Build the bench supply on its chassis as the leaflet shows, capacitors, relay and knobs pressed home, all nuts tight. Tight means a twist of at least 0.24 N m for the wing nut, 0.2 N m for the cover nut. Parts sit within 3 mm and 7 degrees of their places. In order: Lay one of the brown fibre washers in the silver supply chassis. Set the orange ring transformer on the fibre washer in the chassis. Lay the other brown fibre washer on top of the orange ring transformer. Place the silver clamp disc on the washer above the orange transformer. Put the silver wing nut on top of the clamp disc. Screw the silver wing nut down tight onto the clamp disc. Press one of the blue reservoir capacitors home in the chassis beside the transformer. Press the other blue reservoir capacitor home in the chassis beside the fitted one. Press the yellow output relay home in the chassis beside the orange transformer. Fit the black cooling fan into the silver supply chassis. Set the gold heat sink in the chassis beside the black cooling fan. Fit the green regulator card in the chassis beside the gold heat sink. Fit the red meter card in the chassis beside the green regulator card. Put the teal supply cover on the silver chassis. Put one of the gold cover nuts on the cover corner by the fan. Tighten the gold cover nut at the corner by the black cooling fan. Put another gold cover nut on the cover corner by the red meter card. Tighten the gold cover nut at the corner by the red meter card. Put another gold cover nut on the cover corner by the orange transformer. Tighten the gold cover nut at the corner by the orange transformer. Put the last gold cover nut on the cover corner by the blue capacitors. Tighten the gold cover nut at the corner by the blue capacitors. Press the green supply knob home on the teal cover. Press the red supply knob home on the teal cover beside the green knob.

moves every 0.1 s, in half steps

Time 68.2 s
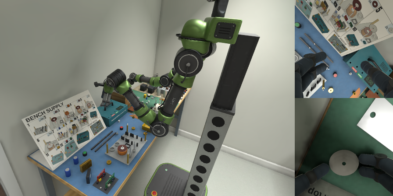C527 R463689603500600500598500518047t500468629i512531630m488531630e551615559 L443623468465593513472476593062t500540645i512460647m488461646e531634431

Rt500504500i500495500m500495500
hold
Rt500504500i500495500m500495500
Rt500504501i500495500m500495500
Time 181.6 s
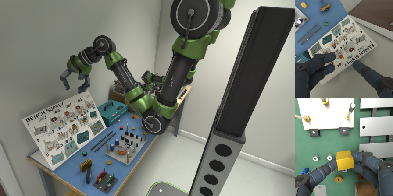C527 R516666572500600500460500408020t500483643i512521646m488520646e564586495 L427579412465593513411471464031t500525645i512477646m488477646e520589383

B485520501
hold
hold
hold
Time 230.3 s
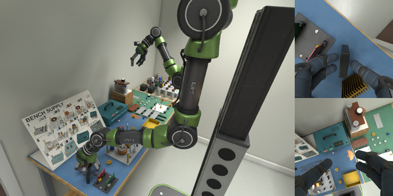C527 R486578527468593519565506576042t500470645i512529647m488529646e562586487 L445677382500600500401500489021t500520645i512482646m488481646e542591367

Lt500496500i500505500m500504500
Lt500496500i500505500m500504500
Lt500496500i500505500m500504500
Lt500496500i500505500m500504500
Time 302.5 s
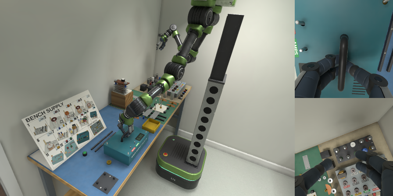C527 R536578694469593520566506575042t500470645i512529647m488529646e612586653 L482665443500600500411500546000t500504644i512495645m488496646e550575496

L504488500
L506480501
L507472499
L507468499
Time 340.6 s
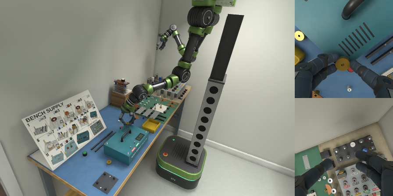C527 R536578695469593520566506575042t500470645i512529647m488529646e612586653 L481665472500600500404500470019t500518646i512483647m488481647e568589525

Lt500495500i500506500m500499500
Lt500500499i500503500m500499500
Lt500496498i500503498m500504499
Lt500492497i500506497m500508498
L502498501t500494498i500504498m500505499
Lt500494498i500505498
Lt500493498m500505499
Lt500492497i500506498m500505498
L502498501500502500500
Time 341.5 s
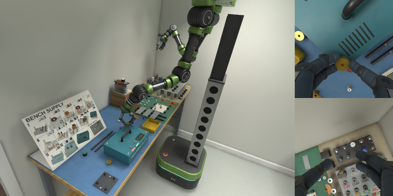C527 R536578694469593520566506575042t500470645i512529647m488529646e612586653 L481665472500600500404500470016t500517645i512485647m488482647e568589525

L502498501500520500500
L502498501500544500500
L501498503500580500500
L500498504500610500500
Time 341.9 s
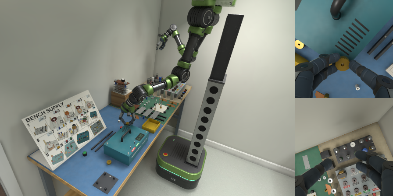C527 R536578695469593520566506575042t500470645i512529647m488529646e612586653 L481665472501600499400501497016t500517645i512485647m488482646e567589523

L500496504502632501500
L500496504502644501500t500491497i500507497m500506498
L502496505502648501500t500493498i500506498m500505499
L502496505501650503500
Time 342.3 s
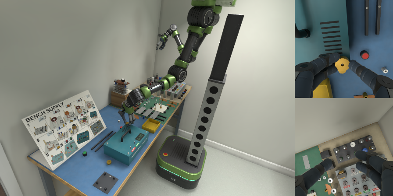C527 R536578694469593520566506575042t500470645i512529647m488529646e612586653 L481665473501600499420501560016t500516645i512485647m488482646e559586516

L503496506502650501500
L504496505502650501500
L504496505503648499500
L507496504503648499500t500492497i500508497m500507498
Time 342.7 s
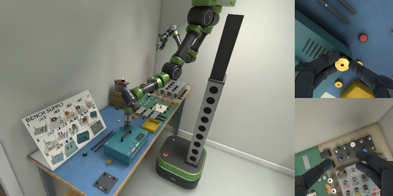C527 R536578694469593520566506575042t500470645i512529647m488529646e612586653 L481665473499600499501501600016t500516645i512484647m488482647e547579507

L507496504503648499500t500491497
L508496502501650498500t500490496i500509496m500508497
L508496502501650498500t500492497i500508497m500507498
L506496501501650498500t500493498i500507498m500506498
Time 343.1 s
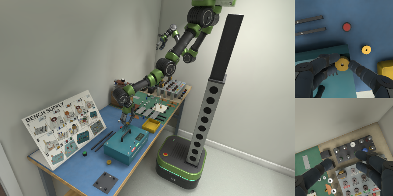C527 R536578694469593520566506575042t500470645i512529647m488529646e612586653 L482665473499600499567501574015t500516645i512485646m488482646e536573504

L507496499501648498500
L505496498499648497500
L505496498498650499500t500492497i500508497m500507498
L505496498498650499500t500491497i500509497m500508498
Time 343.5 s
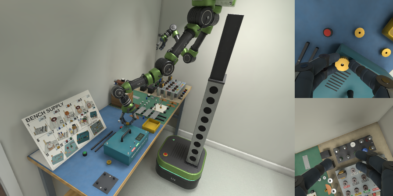C527 R536578694469593520566506575042t500470645i512529647m488529646e612586653 L482665473499600501600501491016t500516645i512485647m488482646e535574509

L504496498498650499500t500490496m500508497
L504496498498650499500
L502496497498650499500
L502496497497650501500
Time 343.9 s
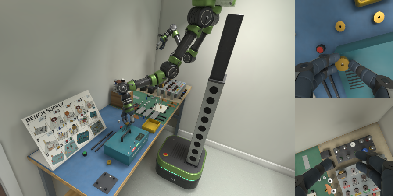C527 R536578694469593520566506575042t500470645i512529647m488529646e612586653 L482665472500600501561501421015t500516645i512485647m488482646e545581518

L501496498497650501500
L501496498499650502500
L500496500499648502500
L500496500498646503500
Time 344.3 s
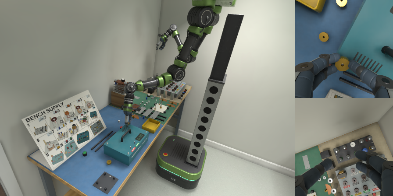C527 R536578694469593520566506575042t500470645i512529647m488529646e612586653 L482665472502600501483502401015t500516645i512485647m488482646e558587524

L499498502498630503500
L501498503498606503500
L502498501500572504500
L502498501500540504500
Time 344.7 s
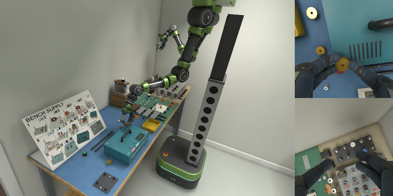C527 R536578694469593520566506575042t500470645i512529647m488529646e612586653 L481665472502600500435501424015t500516645i512485647m488483646e566589526

hold
hold
hold
hold
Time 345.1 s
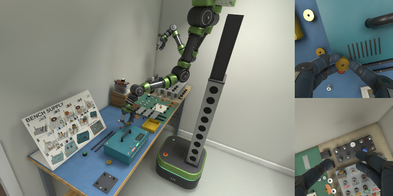C527 R536578695469593520566506575042t500470645i512529647m488529646e612586653 L481665472501600499430500429015t500516645i512485647m488483646e567589526

Lt500493498i500505498m500505499
Lt500498500i500501500m500501500
Lt500501500i500499500m500499500
Lt500502500i500498500m500498500
Lt500503500i500496500m500496500
Lt500504500i500496500m500496500
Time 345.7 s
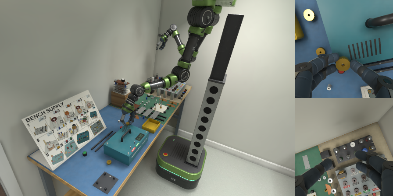C527 R536578695469593520566506575042t500470645i512529647m488529646e612586653 L481665472500600500430500429022t500520646i512482647m488479646e567589526

hold
Li500496500m500500499
Lm500501500
Lt500501500
L502494501m500500501
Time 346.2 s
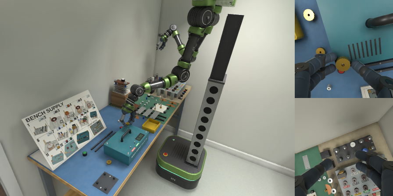C527 R536578695469593520566506575042t500470645i512529647m488529646e612586653 L481665472500600500430500429027t500522646i512478647m488478646e567589526

L502486501
L502480501502494501500
L502474501502472501500
L504476500500444500500
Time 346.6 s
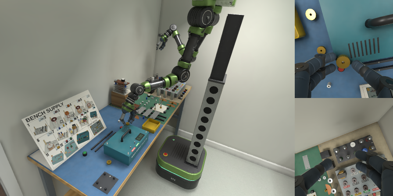C527 R536578695469593520566506575042t500470645i512529647m488529646e612586653 L481663472500600500433500426028t500523646i512478647m488478647e567589526

L503480499500408500500
L503488499500380500500
L503494499500360500500
L501496498497352501500
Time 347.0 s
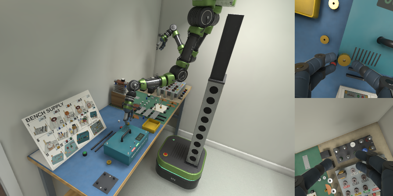C527 R536578695469593520566506575042t500470645i512529647m488529646e612586653 L482661473500600502484502401028t500523646i512478647m488478647e562588525

L503498499498350499500
L503498499498350499500
L503496499499350497500
L503496502499350497500
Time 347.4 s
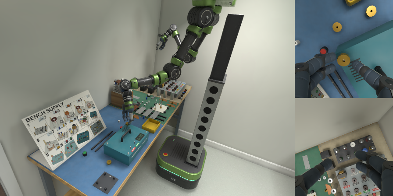C527 R536578695469593520566506575042t500470645i512529647m488529646e612586653 L482661473499600501562501422028t500523646i512478647m488478647e548583520

L503496502499350497500
L503498502501352498500
L501502498501352498500
L498506496503352499500
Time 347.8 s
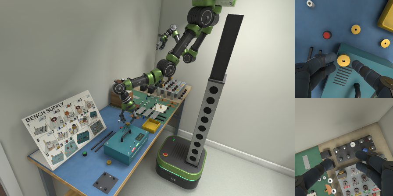C527 R536578694469593520566506575042t500470645i512529647m488529646e612586653 L482661473499600500600501492028t500523646i512478647m488478647e537576512

L498504496501350498500
L500500500501350498500
L505492503501350498500
L508486507503352499500
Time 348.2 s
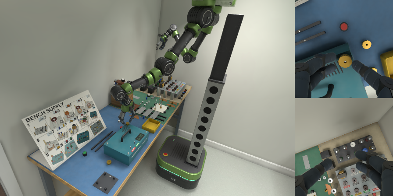C527 R536578694469593520566506575042t500470645i512529647m488529646e612586653 L481662473500600499573501568028t500523646i512478647m488478647e535572504

L508488507502352501500
L506492506502352501500
L503496502502350501500
L502496501502350501500
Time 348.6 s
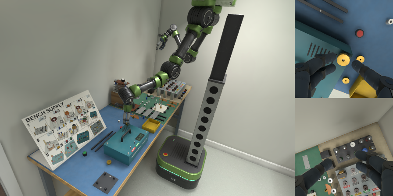C527 R536578694469593520566506575042t500470645i512529647m488529646e612586653 L481661473500600499499501600028t500523646i512478647m488478647e546579507

L502496501502350501500
L502496501501350503500
L502498501501350503500
L503498499501350503500
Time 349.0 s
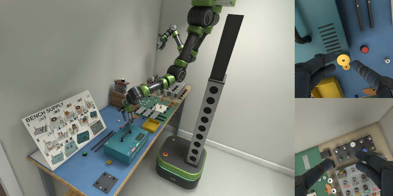C527 R536578694469593520566506575042t500470645i512529647m488529646e612586653 L481661473501600499425501567028t500523646i512478647m488478647e559585515

L502498501501352503500
L503496499499358502500
L500496500498380503500
L500500500498408503500
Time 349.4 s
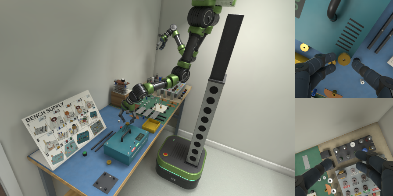C527 R536578695469593520566506575042t500470645i512529647m488529646e612586653 L481660473501600501400501494028t500523646i512478647m488478647e567589523

L500510500498444503500
L502520501
L502522501
L502518501
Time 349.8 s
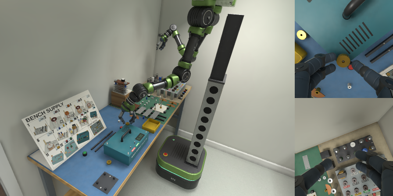C527 R536578695469593520566506575042t500470645i512529647m488529646e612586653 L481663473500600500405500470028t500523646i512478647m488478647e568589525

L501510498
hold
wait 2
Lt500498500i500502500m500502500
Lt500494500i500506500m500506500
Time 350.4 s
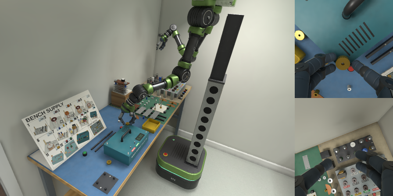C527 R536578695469593520566506575042t500470645i512529647m488529646e612586653 L481664472500600500405500470027t500523646i512478647m488479647e568589525

hold
Lt500494500i500506500m500506500
Lt500499500i500506500m500503500
Lt500496498i500503498m500503498
Lt500492496i500506497m500506497
